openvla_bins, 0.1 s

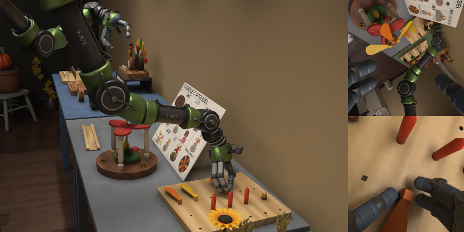R 175 237 1312, 13 97 -19, -62 -7 -78, 20, tips 0 -19 145, 12 18 147, -12 18 147. L -230 -313 1648, 33 82 -47, 85 -47 -23, 70, tips 0 44 145, 12 -43 146, -12 -43 146. Base. Camera 685, 3 -95 -32

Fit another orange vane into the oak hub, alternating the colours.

128 128 128 128 128 128 40 128 128 128 128 128 128 128 128 128 128 128 128 128 128 128 142 128 128 128 128 128 128 128 128 128 128 128 128
